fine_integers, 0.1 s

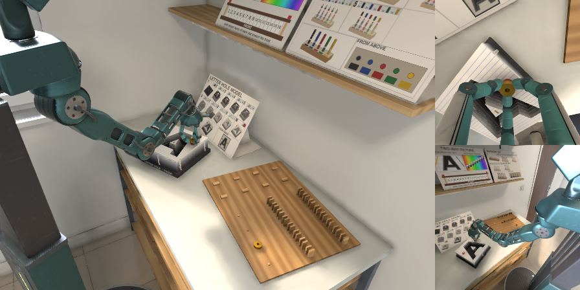R 626 46 949, 0 0 -100, -96 -29 0, 20, tips 0 -18 151, 16 9 151, -16 9 151. Base. Camera -273 -758 1713, 67 49 -55, 60 -80 1
62566,4554,94868,-25165,18742,-35,1997,0,-1834,15105,1564,903,15120,-1599,923,15146,0,0,0

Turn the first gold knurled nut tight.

62571,4556,95059,-25165,18743,-35,2372,0,1228,13125,-2132,-1195,11930,2107,-1180,11951,8,0,0
